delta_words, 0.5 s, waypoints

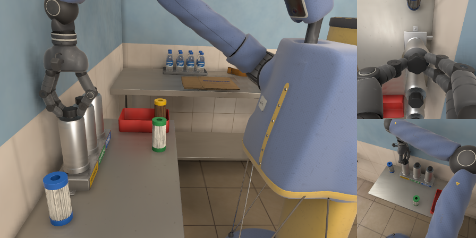R -292 275 699, -3 100 0, -100 -3 -1, 32, tips 0 -29 176, 15 25 178, -15 25 177. Base. Camera 511, 2 39 92, 100 -5 0

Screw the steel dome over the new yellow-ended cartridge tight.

R left 1 away 1 tipaway 2 ccw 51 tipleft 1 open 14t500492500i500508500m500508500
